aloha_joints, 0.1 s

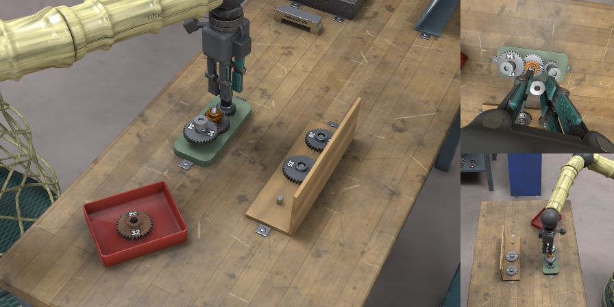R joints 114 11 76 84 -66 -84 -101, 755 148 126, 1 0 -100, 17 98 0, 24. Torso joints 517. Base. Camera 1270 -796 1042, -33 61 -72, 87 49 2
[1.996, 0.190, 1.325, 1.459, -1.151, -1.467, -1.771, 0.22, 0.517, 0.000, 0.000, 0.000]

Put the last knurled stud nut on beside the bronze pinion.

[1.959, 0.228, 1.355, 1.521, -1.189, -1.484, -2.081, 0.00, 0.518, 0.000, 0.000, 0.000]
